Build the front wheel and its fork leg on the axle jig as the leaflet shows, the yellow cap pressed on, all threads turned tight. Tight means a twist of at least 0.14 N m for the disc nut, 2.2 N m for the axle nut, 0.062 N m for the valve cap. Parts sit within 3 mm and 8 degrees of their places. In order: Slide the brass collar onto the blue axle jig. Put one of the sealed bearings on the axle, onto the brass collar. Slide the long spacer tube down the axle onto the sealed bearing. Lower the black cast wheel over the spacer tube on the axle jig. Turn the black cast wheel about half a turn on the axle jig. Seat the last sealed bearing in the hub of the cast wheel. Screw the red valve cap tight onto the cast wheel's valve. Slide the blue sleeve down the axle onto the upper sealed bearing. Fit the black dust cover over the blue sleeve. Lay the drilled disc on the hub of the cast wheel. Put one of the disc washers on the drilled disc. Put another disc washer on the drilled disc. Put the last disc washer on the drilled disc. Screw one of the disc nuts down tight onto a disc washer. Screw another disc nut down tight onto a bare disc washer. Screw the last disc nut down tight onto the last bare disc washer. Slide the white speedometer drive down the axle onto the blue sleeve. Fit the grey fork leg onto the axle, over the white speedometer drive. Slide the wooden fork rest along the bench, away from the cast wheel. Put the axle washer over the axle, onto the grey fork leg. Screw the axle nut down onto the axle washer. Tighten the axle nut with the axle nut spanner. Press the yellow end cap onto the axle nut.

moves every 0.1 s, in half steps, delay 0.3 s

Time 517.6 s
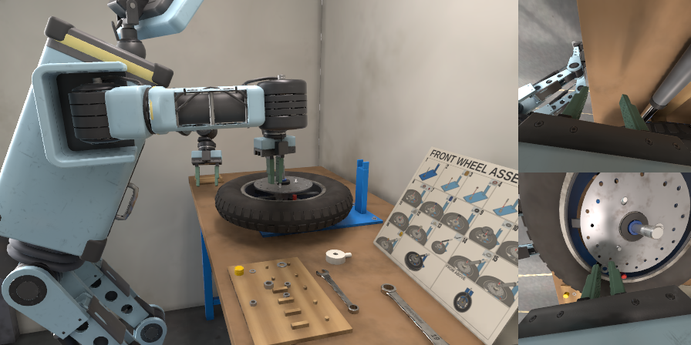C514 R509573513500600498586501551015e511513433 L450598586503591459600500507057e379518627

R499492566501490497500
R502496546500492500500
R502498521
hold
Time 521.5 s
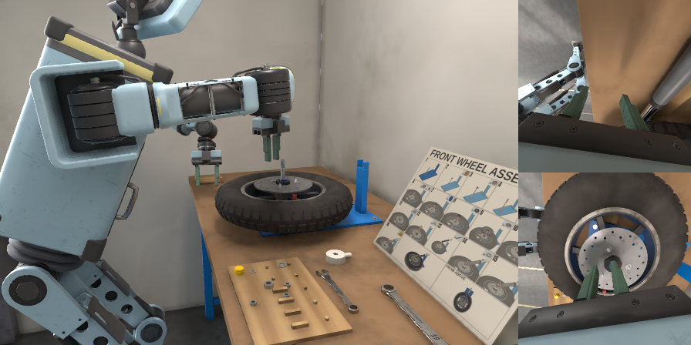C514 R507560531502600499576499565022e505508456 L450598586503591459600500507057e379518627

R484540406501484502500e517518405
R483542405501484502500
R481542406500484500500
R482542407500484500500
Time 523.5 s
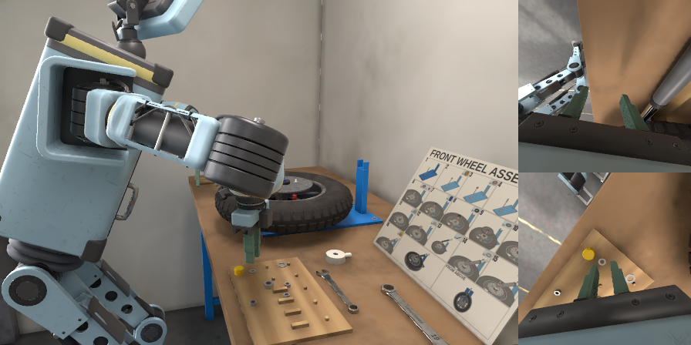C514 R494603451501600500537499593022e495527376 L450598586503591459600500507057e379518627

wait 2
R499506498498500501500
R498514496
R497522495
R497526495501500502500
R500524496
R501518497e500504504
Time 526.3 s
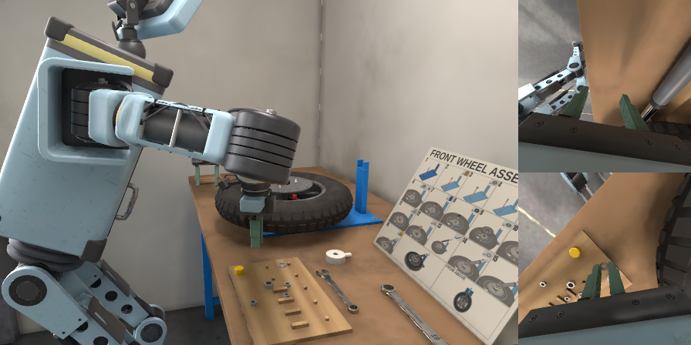C514 R497597461500600499521501598014e501525384 L450598586502591459600500507057e379518627

R522442570500470500500
R522454575500470500500
R524466578500468500500
R524476580500468500500e513484579
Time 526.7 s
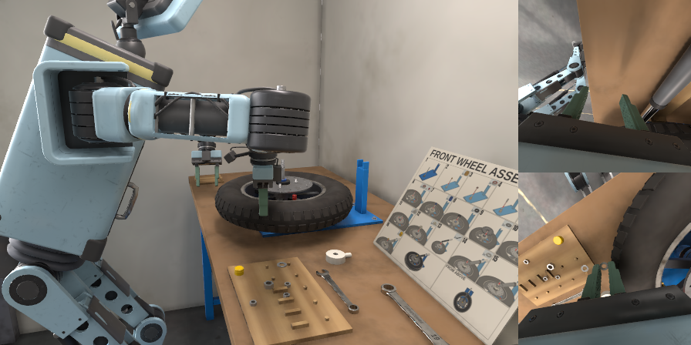C514 R501582477500600499500501600014e507518399 L450598586502591459600500507057e379518627

R524482583500468500500e508484579
R525484584500466500500
R526482583501466497500
R524484578501468497500
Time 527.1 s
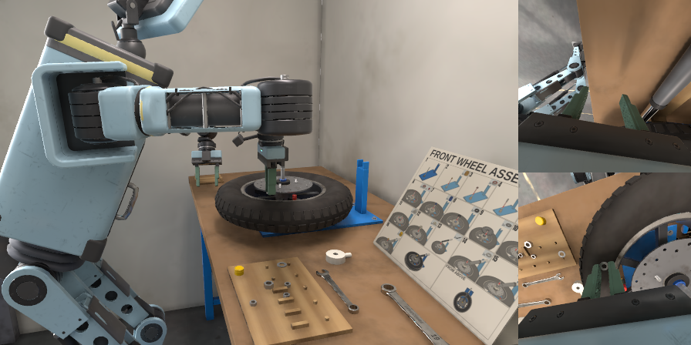C514 R506575494499600498475501597014e511514416 L450598586502591459600500507057e379518627

R521484573502470499500
R516488555500478500500
R511494533499486498500
R506496515
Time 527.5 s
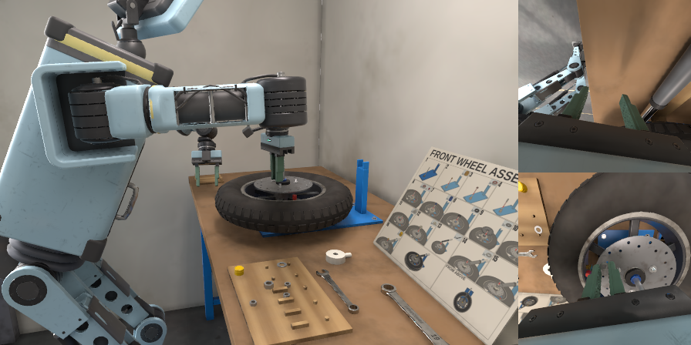C514 R511571512500600498452502587014e511512434 L450598586502591459600500507057e379518627

hold
R500500500
hold
hold
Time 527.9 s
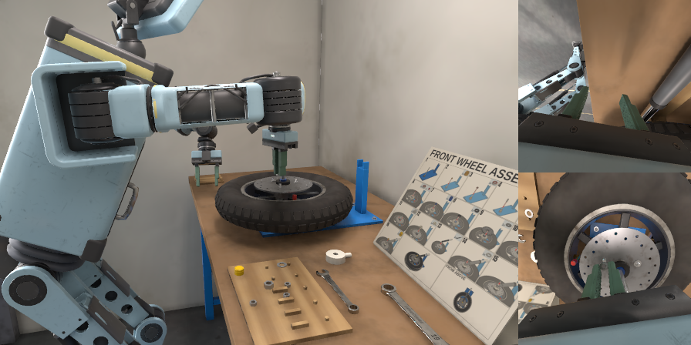C514 R513570519500600498444502583014e509512443 L450598586502591459600500507057e379518627

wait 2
R500506500
R503514501
R503522501502500499500
R503526501
R504524500
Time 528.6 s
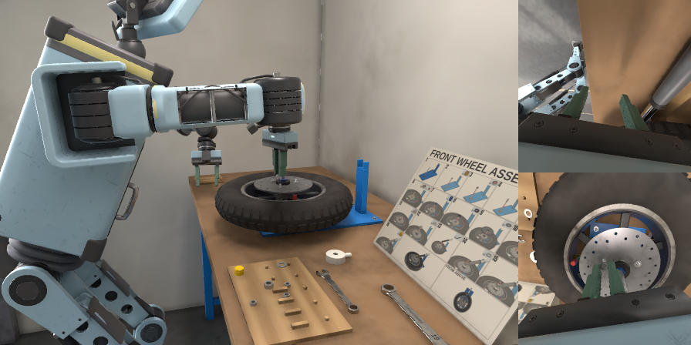C514 R513571519501600498444502583014e509512443 L450598586503591459600500507057e379518627

R503518501
R501512502e499498498
R500508500
hold
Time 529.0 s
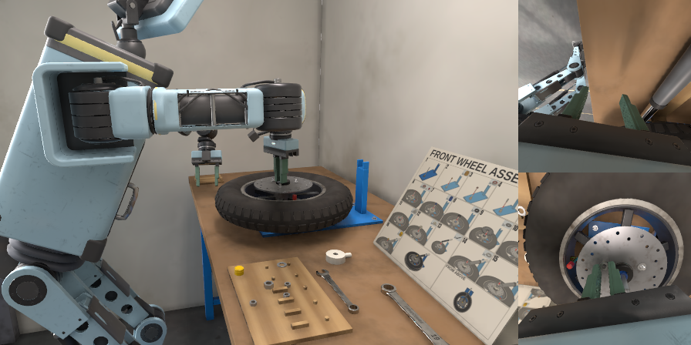C514 R514576519501600499444501583014e509515443 L450598586502591459600500507057e379518627

R500502500
hold
hold
hold
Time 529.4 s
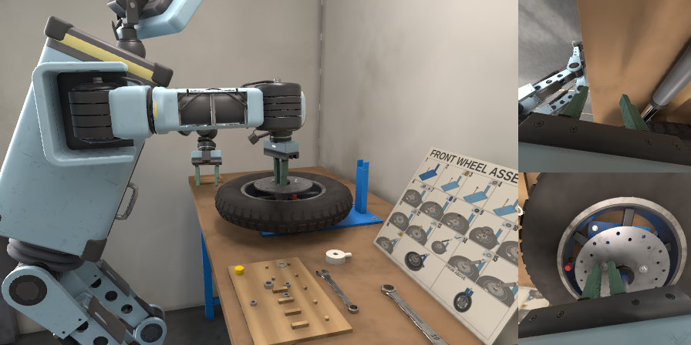C514 R514577519501600499444501583014e509515443 L450598586502591459600500507057e379518627

hold
hold
R500500500500500500510
R500500500500500500507
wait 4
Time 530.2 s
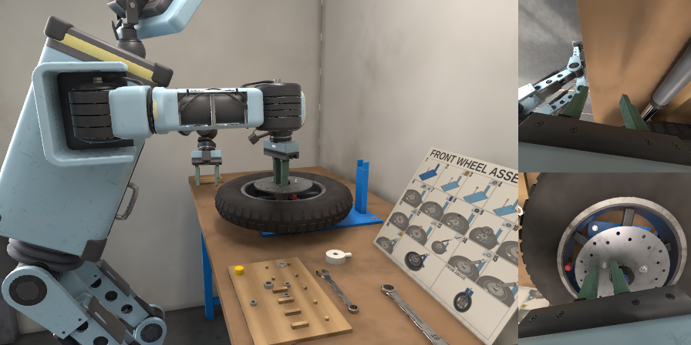C514 R514577519501600499444501583021e509515443 L450598586502591459600500507057e379518627

R499488498
R499478494500498500500
R496474475
R491476453502496499500
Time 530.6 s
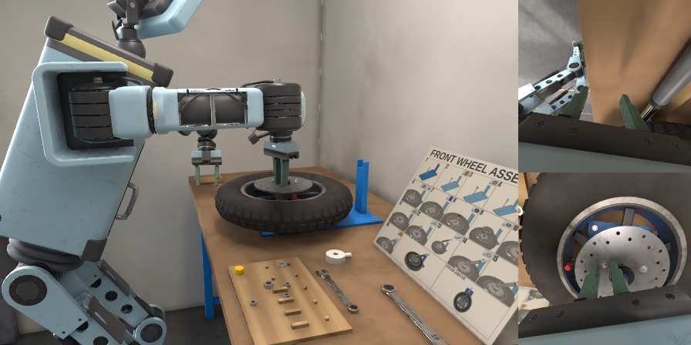C514 R514577519501600499444501583021e509515443 L450598586502591459600500507057e379518627

R486488428502494499500
R482504412500492500500
R480514404498492501500e502500406
R480518402499492503500e496500407
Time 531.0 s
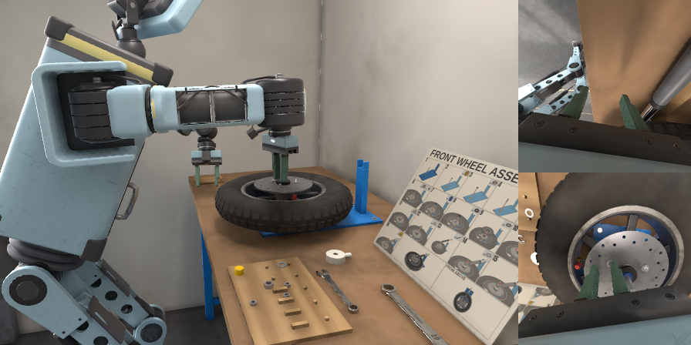C514 R513572514501600499442501582021e510513437 L450598586503591459600500507057e379518627

R480516402499492503500
R480518402500492500500
R480524404500492500500
R481528406498492501500
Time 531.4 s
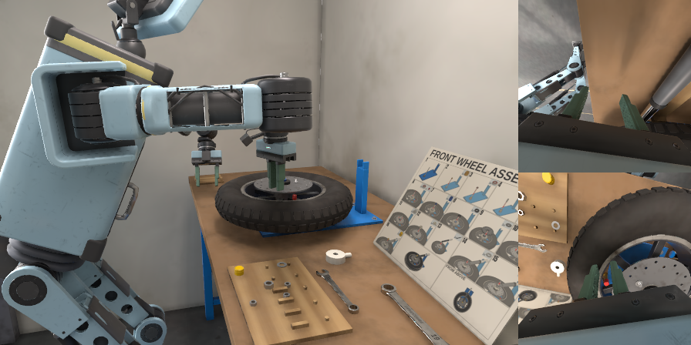C514 R509574493501600500438501578021e511513416 L450598586503591459600500507057e379518627

R482532407498492501500e466510411
R481536408498492501500e460510412
R481538408500492500500e452512414
R482538410501492502500
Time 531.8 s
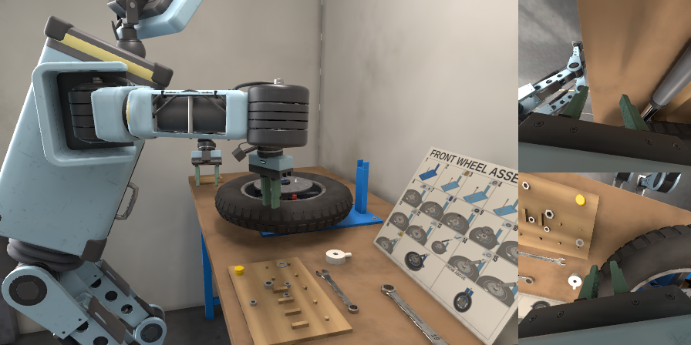C514 R505579472501600500433501574021e506516395 L450598586503591459600500507057e379518627

R482536407498492501500
R482536407498492501500
R482536407500492500500
R482538407500492500500
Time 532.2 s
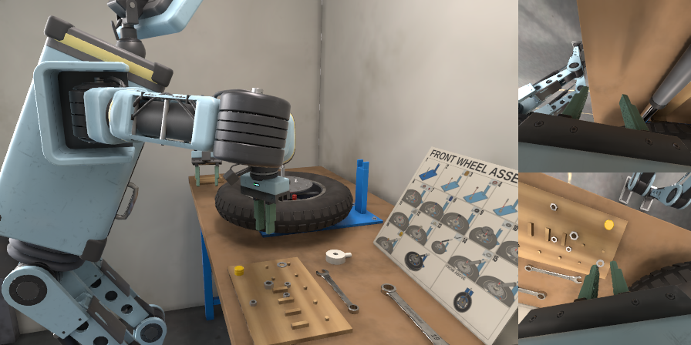C514 R501588451500600501428500570021e496518375 L450598586503591459600500507057e379518627

R482536410498492501500
R484532418498492501500
R488524439
R493514461500498500500
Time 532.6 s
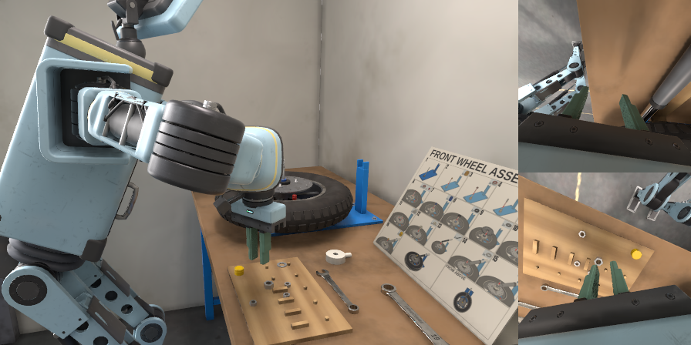C514 R497596431500600501424500565021e479520358 L450598586503591459600500507057e379518627

R497508481
hold
hold
hold
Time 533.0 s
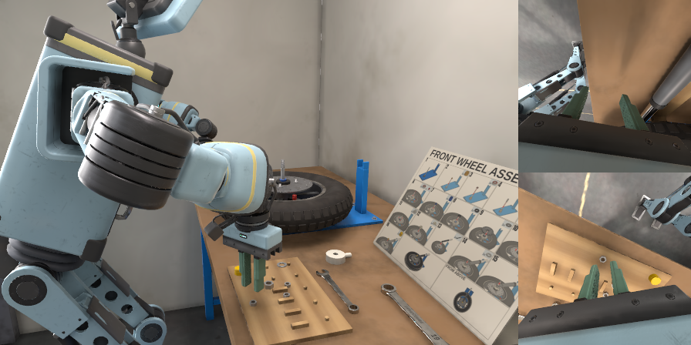C514 R495601417499600500422499562021e466520350 L450598586503591459600500507057e379518627

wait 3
R501506502500498500500
R501514502
R500522500499498498500
R500528500499498498500
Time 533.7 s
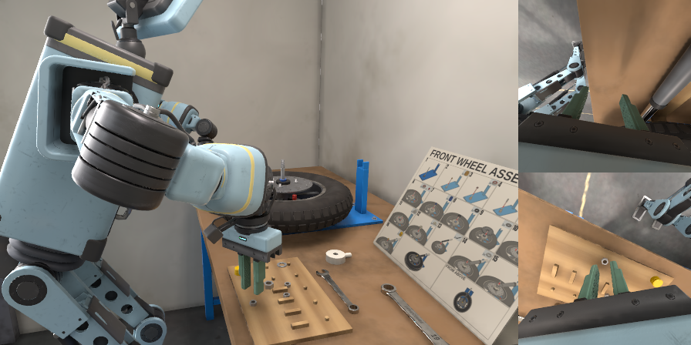C514 R495602416499600500422499562021e466520349 L450598586502591459600500507057e379518627

R501524502
R501518502
R500512500
R500508500
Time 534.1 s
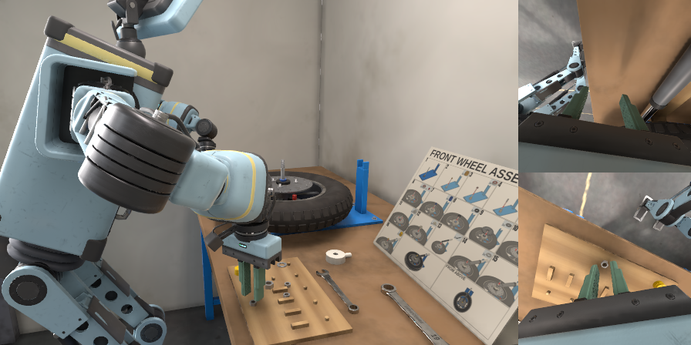C514 R495606417500600500420500561021e468522350 L450598586502591459600500507057e379518627

hold
hold
R500500500500500500479
hold
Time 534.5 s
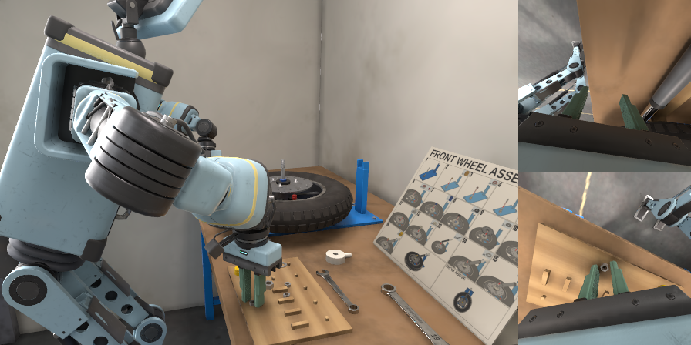C514 R495609417500600500420500560021e469522351 L450598586502591459600500507057e379518627

hold
hold
hold
hold
